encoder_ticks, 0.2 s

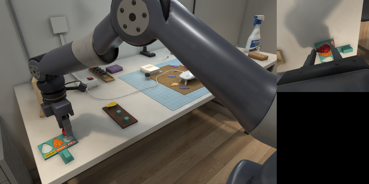R joints -5 63 46 0 71 111, 676 51 795, -1 -1 -100, -96 28 0, 50. Torso joints 416. Base. Camera 207 324 1193, 46 -74 -49, -86 -51 -3
1993,2769,2575,2044,2851,3315,50,416,0,0,2048

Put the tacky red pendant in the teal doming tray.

1993,2777,2574,2046,2842,3322,47,416,0,0,2048
